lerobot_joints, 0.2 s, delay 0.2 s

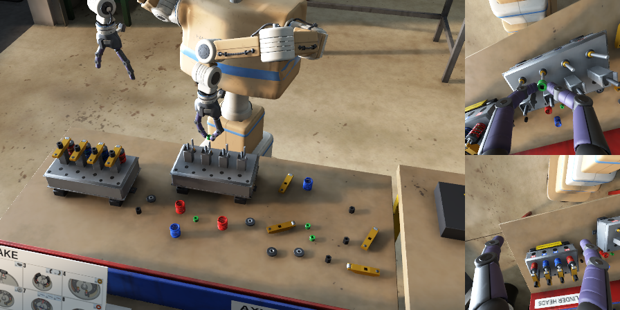R joints 143 43 -116 118 -84 37 69, 324 -307 299, 0 0 -100, 0 100 0, 126, tips 0 -74 146, 0 74 147. L joints 118 4 -109 103 -67 21 95, 346 76 178, 0 0 -100, 8 100 0, 12, tips 0 15 146, 0 -14 146. Torso joints 504. Base. Camera 1304 674 1142, -65 -34 -68, -47 88 1
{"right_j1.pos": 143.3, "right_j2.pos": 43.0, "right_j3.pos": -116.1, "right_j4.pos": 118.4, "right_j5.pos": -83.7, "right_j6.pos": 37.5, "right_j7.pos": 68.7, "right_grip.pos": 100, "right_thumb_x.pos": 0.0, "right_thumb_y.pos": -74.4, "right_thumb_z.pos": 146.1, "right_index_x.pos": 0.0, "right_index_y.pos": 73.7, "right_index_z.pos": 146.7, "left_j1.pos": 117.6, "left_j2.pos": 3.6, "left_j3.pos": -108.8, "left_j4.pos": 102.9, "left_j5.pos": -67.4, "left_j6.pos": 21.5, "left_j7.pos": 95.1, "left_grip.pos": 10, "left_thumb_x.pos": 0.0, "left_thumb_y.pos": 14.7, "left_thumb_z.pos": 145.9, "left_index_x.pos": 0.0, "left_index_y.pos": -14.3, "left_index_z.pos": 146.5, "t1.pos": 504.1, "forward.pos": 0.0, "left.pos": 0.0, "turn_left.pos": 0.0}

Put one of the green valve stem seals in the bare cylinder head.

{"right_j1.pos": 143.3, "right_j2.pos": 43.0, "right_j3.pos": -116.1, "right_j4.pos": 118.4, "right_j5.pos": -83.7, "right_j6.pos": 37.5, "right_j7.pos": 68.7, "right_grip.pos": 100, "right_thumb_x.pos": 0.0, "right_thumb_y.pos": -74.4, "right_thumb_z.pos": 146.1, "right_index_x.pos": 0.0, "right_index_y.pos": 73.6, "right_index_z.pos": 146.8, "left_j1.pos": 117.3, "left_j2.pos": 3.9, "left_j3.pos": -109.0, "left_j4.pos": 103.1, "left_j5.pos": -67.3, "left_j6.pos": 21.1, "left_j7.pos": 94.9, "left_grip.pos": 0, "left_thumb_x.pos": 0.0, "left_thumb_y.pos": 11.6, "left_thumb_z.pos": 144.8, "left_index_x.pos": 0.0, "left_index_y.pos": -9.2, "left_index_z.pos": 144.8, "t1.pos": 504.1, "forward.pos": 0.0, "left.pos": -0.1, "turn_left.pos": 0.0}
